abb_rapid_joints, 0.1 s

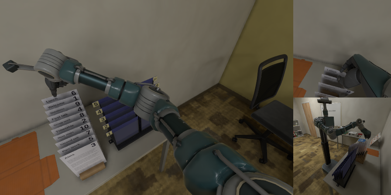R joints 72 12 -57 75 36 -78 65, 707 62 386, 10 30 -95, 99 -16 5, 3, tips 15 33 124, 16 60 125, 6 43 74, -10 40 66, -21 39 60. Torso joints 824. Base. Camera 126 -45 770, 62 -38 -69, -52 -86 0
MoveAbsJ [71.8,12.0,-56.6,75.4,35.8,-78.0,65.1], vmax, fine, tool0;
g_MoveTo 3.3;
Set_thumb [15.3,33.3,124.1];
Set_index [15.6,60.1,125.1];
Set_middle [6.1,43.2,74.1];
Set_ring [-9.7,40.2,66.3];
Set_little [-20.9,38.8,60.0];
Set_torso [824.1];
Set_base [0.0,0.0,0.0];

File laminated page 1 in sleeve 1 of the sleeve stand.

MoveAbsJ [69.8,12.4,-58.5,75.7,34.7,-75.6,66.6], vmax, fine, tool0;
g_MoveTo 3.7;
Set_thumb [15.3,33.2,124.1];
Set_index [15.5,60.9,125.1];
Set_middle [6.1,43.1,74.1];
Set_ring [-9.8,40.1,66.5];
Set_little [-21.5,38.7,60.2];
Set_torso [825.1];
Set_base [0.0,0.2,0.0];
